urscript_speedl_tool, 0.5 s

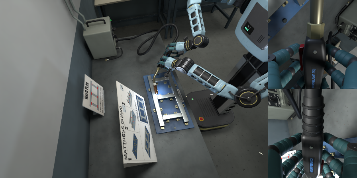R 177 659 708, -68 63 36, 65 76 -10, 29, tips 19 -21 130, 19 24 130, -19 22 130, -19 -23 131. L 135 689 640, -41 60 69, -71 -68 17, 39, tips 19 27 130, 19 -28 131, -19 -29 131, -19 26 131. Base. Camera 1668, -8 84 54, 100 9 0

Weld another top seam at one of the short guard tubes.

speedl(in_tool([-0.006, 0.001, -0.002, 0.00, 0.00, 0.00]), a=5) # right
rq_move(222) # right
set_thumb([0.000, 0.000, 0.000]) # right
set_index([0.000, 0.000, 0.000]) # right
set_middle([0.000, 0.000, 0.000]) # right
set_ring([0.000, 0.000, 0.000]) # right
speedl(in_tool([0.003, -0.001, -0.004, 0.00, 0.00, 0.00]), a=5) # left
rq_move(199) # left
set_thumb([0.000, 0.000, 0.000]) # left
set_index([0.000, 0.000, 0.000]) # left
set_middle([0.000, 0.000, 0.000]) # left
set_ring([0.000, 0.000, 0.000]) # left
set_base([0.000, 0.000, 0.000])
